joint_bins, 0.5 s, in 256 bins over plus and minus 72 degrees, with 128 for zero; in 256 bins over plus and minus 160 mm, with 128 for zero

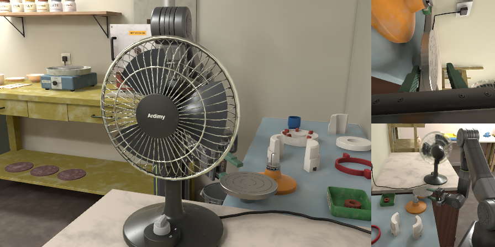R joints 45 66 113 136 82 -89, 519 -174 54, 99 -2 -12, 12 0 99, 52. Torso joints 483. Camera 1213 -756 424, -83 50 -25, 52 86 1

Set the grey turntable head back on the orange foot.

126 128 126 130 126 130 28 128
